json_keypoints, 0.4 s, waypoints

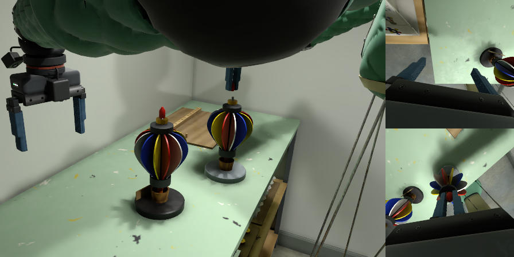R 537 28 299, 0 0 -100, -36 -93 0, 15. L 579 621 291, 0 0 -100, 0 -100 0, 110. Base. Camera 14 948 547, 55 -76 -35, -80 -60 6
{"right": {"points": [536.6, 28.6, 419.1, 543.3, 44.4, 299.0, 530.8, 11.7, 299.1]}, "left": {"points": [579.7, 621.0, 410.6, 578.9, 555.6, 290.8, 579.3, 685.6, 290.3]}, "base": [0.0, 0.0, 0.000]}

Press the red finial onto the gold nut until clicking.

{"right": {"points": [534.1, 29.1, 421.1, 537.8, 37.8, 301.0, 530.6, 19.1, 301.1]}, "left": {"points": [579.6, 620.1, 411.1, 579.1, 554.8, 291.2, 579.5, 684.8, 290.9]}}
